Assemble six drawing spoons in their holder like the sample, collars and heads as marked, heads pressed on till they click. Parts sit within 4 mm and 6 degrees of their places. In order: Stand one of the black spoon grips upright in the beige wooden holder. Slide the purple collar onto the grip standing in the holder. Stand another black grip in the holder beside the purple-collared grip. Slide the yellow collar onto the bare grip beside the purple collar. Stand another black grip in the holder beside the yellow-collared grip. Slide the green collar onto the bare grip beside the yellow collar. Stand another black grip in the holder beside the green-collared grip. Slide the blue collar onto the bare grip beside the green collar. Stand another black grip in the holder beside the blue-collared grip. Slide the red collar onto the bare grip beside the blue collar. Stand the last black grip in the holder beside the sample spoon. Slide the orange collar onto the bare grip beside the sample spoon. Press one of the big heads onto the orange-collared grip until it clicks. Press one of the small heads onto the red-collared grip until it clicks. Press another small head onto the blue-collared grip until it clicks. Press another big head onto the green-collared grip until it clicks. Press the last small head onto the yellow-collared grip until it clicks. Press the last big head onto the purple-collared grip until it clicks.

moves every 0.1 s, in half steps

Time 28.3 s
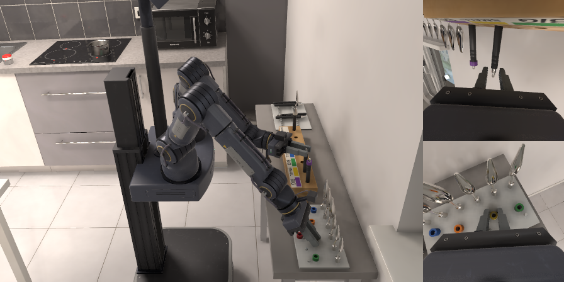C531 R566723469557579477462500407018e482622507 L573693546585500447553500585025e474633592

hold
R498484502 L485498511
R497472505 L471498521
R498452522498494500500 L459500541
R497442546498486500500 L459504559502500502500
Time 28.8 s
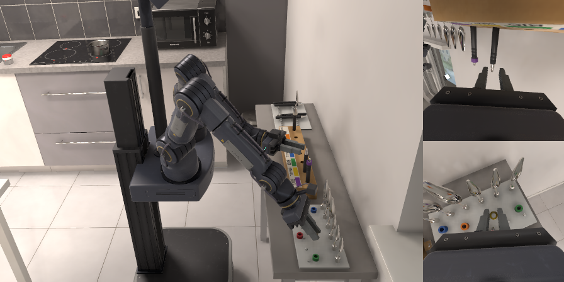C531 R566717472558579478465500406018e480619510 L567693551585500447553500585025e471631593

R491440576500480500500 L463508584503496513500
R486442599500478500500 L467512603507492526500e490440557
R484446611500478500500 L475514613510490533500e499432577
R485448615502476500500 L484514619511490537488e508430593
R487452614502476500500 L493516617511490537500
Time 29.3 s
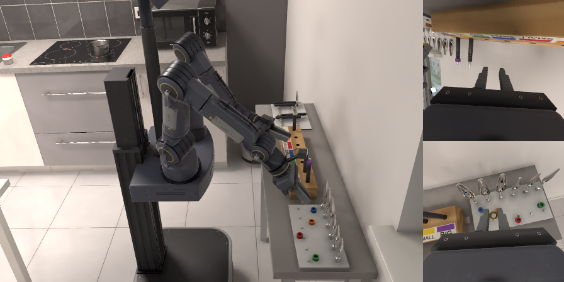C531 R562703498561579491484500401018e468610520 L561697579585526454546507588025e471616610

R491452615500476500500 L497514616511490537500
R495454613500476500500 L501514616513490535500
R501454615502476500500 L505514617513490535500
R510454614502476500500 L509514618513490537500
R519454616500476500500 L515514619510490539500
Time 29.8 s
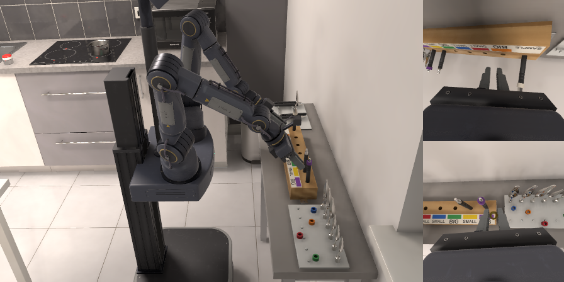C531 R563691527561579504506500400018e459606526 L562701609574557465535510593013e476604642

R533460609500478500500 L518514614511490537500
R543468601500478500500 L520514614511490535500
R540484575500482500500 L523512609511490535500
R529500547500488498500 L525512607511490535500
R516504522502494498500 L528512606511490535500e528514555
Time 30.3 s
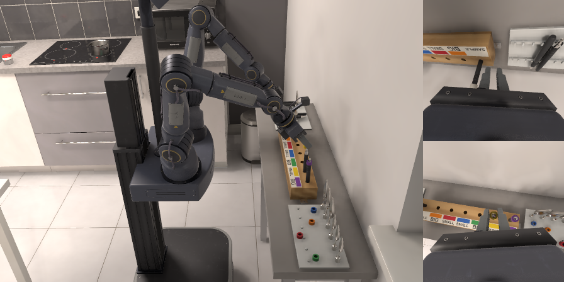C531 R572687547560579513521500402018e467607526 L568704638555581478524511597013e481604671

L530514606511490535500
L534514605511490535500
L537516610513490537500
R498500500 L540516604511490537500
L543516602511490535500
